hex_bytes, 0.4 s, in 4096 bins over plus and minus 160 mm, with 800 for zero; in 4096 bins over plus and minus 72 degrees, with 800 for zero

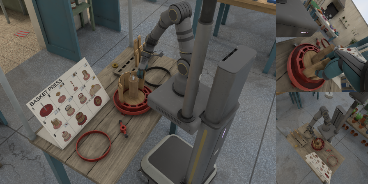R 20 965 1111, -8 100 -4, -49 -7 -87, 10, tips 13 26 104, 18 48 105, 4 48 105. Base. Camera 1108, 0 70 71, 100 0 0

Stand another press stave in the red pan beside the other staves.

7F182D87983181C7FCFFF800800800800800800800800800800800800
